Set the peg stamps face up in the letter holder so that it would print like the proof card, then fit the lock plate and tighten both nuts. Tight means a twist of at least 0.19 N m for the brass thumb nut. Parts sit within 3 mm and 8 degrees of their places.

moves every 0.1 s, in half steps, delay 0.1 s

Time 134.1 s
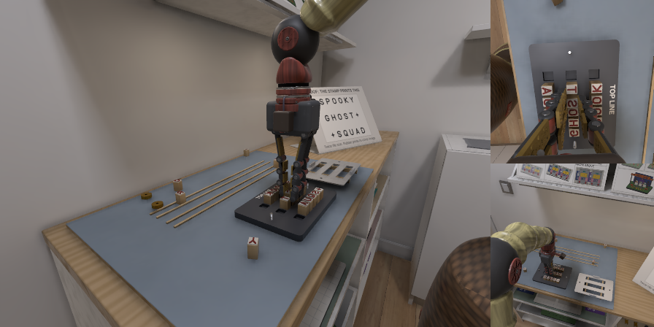C517 R521548362500600500421500561017e598420320

R502508500
R502506500
hold
R502496500
hold
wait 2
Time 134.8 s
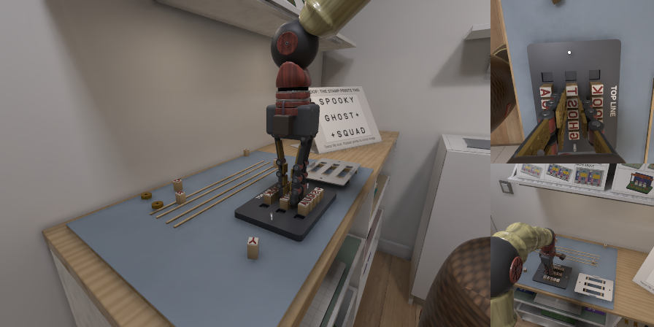C517 R521549362500600499421500561017e598420321

hold
hold
R502498500502500500510
hold
hold
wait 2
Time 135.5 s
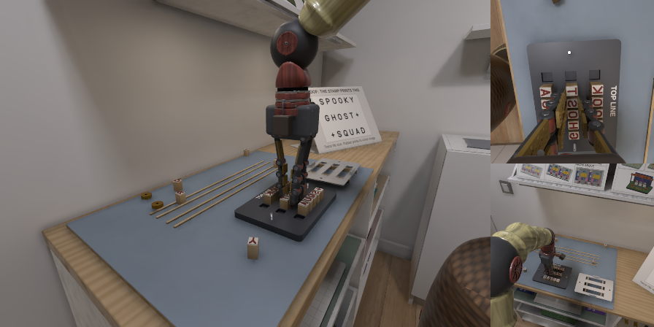C517 R521549362500600500421500561025e597420321

R504496498
hold
hold
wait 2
R502492500
R502484500
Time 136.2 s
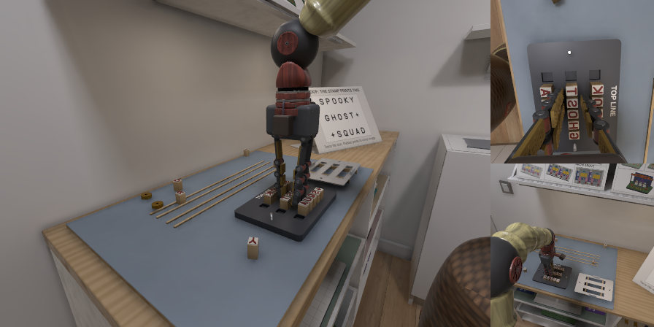C517 R521549362500600500421500561027e598420321

R500472494500504500500
R495468484500512500500
R479474463500532502500
R466484440500554502500
R450492413500576500500
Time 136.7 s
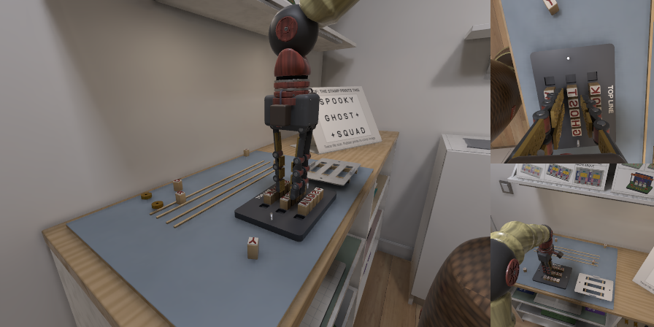C517 R517544355500600501436499577027e599419318

R439496398500590500500
R437498392498594502500
R439500396498592502500
R452502417498574502500
R468506442498552502500
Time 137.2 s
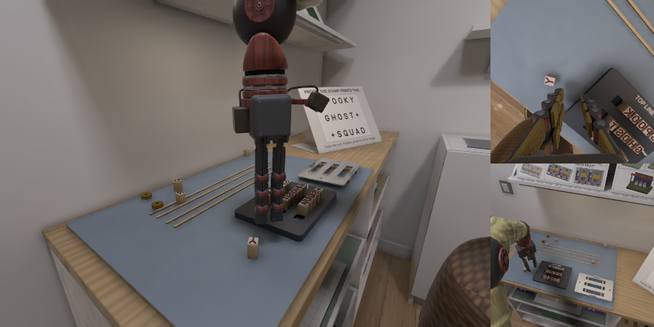C517 R502544330501600501505499600028e591421314

R484504469498528502500
R495500486498512502500
hold
hold
hold
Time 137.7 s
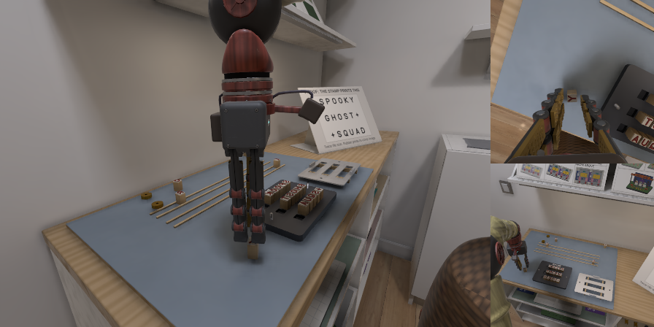C517 R500545326500600500518500598027e589421313

R502506500
R504514500
R506520498
R506518498
R506518498
